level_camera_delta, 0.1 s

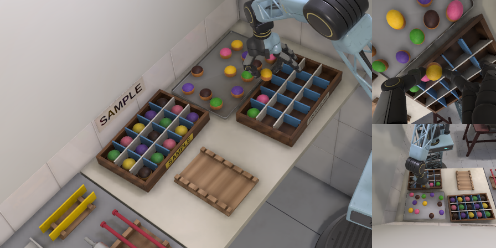R 107 1399 1365, 5 100 1, 99 -5 14, 38, tips 0 -31 176, 30 111 167, 0 30 178, -30 111 168. Base. Camera 1508, -10 77 63, 99 13 0

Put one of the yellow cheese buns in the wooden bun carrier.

R521511493500499499485t500502500i500501500m500496499r500500500
